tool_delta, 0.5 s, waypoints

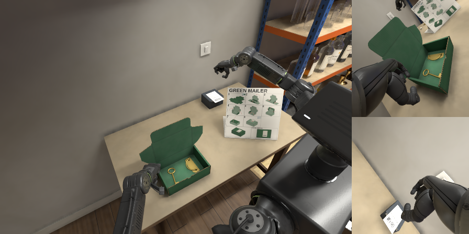R 211 580 949, -15 98 14, -71 -20 68, 15, tips 14 20 90, 14 59 92, 5 37 62, -8 33 55, -18 32 50. L -135 731 410, 3 99 13, -20 13 -97, 15, tips 14 -20 90, 14 -59 92, 5 -36 62, -9 -34 55, -18 -33 50. Base. Camera 1672, -5 68 73, 100 8 0

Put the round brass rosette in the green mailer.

R501500500500500500501t500500500m500500500r500500500l500500500 L500500500500500500499t500500500i500500500m500500500l500500500 B494366500
